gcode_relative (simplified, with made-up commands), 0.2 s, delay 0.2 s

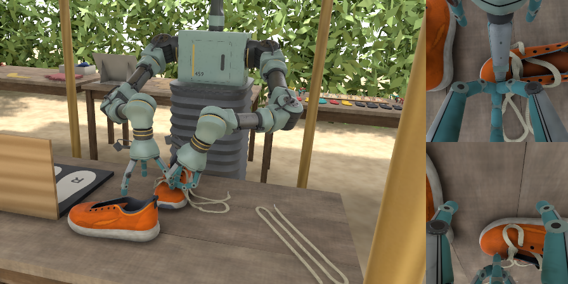R 550 -86 57, 0 6 -100, -86 52 3, 142, tips 0 -82 146, 71 41 146, -72 41 146. L 559 12 67, -3 -45 -89, -90 -38 22, 0, tips 0 6 134, 6 -5 134, -5 -3 134. Base. Camera 1478 314 535, -93 -19 -32, -22 97 5

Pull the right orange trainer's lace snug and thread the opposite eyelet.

T1 G91 G1 X0.8 Y-5.0 Z9.3
T1 M100 (middle) 1.4 -0.3 0.6
T2 G91 G1 X-0.5 Y4.3 Z-0.1
